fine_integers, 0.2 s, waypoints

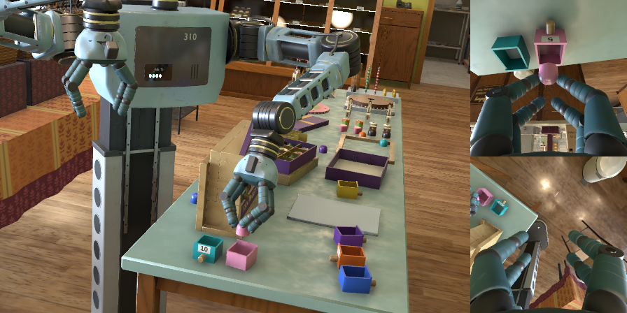R 424 -281 315, -1 0 -100, -10 -100 0, 54, tips 19 -35 131, 19 35 131, -19 35 131, -19 -35 131. L 521 -27 96, 30 -44 -85, 83 56 0, 20, tips 19 17 131, 19 -19 131, -19 -12 129, -19 11 129. Base. Camera 1406 -607 582, -80 50 -32, 50 86 9
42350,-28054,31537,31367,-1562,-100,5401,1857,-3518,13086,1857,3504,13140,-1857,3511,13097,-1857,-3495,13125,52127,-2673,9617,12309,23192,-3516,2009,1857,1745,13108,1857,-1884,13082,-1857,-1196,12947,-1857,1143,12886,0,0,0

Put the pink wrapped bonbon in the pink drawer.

42352,-28068,31535,31377,-1563,-100,5393,1857,-3480,13104,1857,3539,13143,-1857,3538,13122,-1857,-3531,13127,52401,-2739,7949,12314,23197,-3507,562,1857,1273,13014,1857,-1122,12825,-1857,-1193,12952,-1857,1121,12876,1,-14,-3
